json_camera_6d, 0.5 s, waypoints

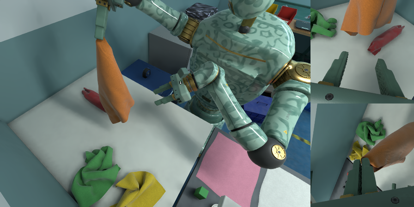R -143 -179 364, -25 93 29, -16 -33 93, 2. L 9 -26 558, -88 35 33, -9 -80 60, 47. Base. Camera 1405, 4 -61 -79
{"right": {"position": [-0.143, -0.179, 0.364], "rotation": [-0.956, -0.187, -0.227, -0.156, -0.330, 0.931], "gripper": 0.002}, "left": {"position": [0.009, -0.026, 0.558], "rotation": [-0.473, -0.494, -0.730, -0.094, -0.795, 0.599], "gripper": 0.047}, "base": [0.000, 0.000, 0.000]}

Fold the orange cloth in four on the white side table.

{"right": {"position": [-0.143, -0.179, 0.364], "rotation": [-0.956, -0.187, -0.226, -0.156, -0.329, 0.931], "gripper": 0.003}, "left": {"position": [-0.011, -0.040, 0.572], "rotation": [-0.473, -0.396, -0.787, -0.304, -0.766, 0.567], "gripper": 0.044}, "base": [0.000, 0.000, 0.000]}
